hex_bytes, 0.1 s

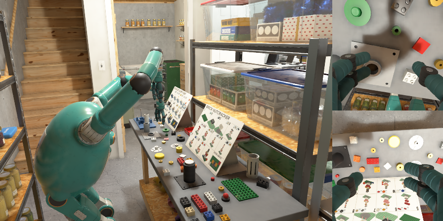R -54 315 1355, 0 100 0, -29 0 96, 56, tips 0 -43 146, 12 30 147, -12 30 147. L -59 567 1729, -1 100 0, 43 1 -90, 58, tips 0 43 146, 12 -32 147, -12 -32 147. Base. Camera 683, -1 27 96, 100 3 0

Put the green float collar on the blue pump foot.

800800800800800800B538008478008007E28018007E280186B8308B48068077E3B0A8007B880080081F80180081F801800800800
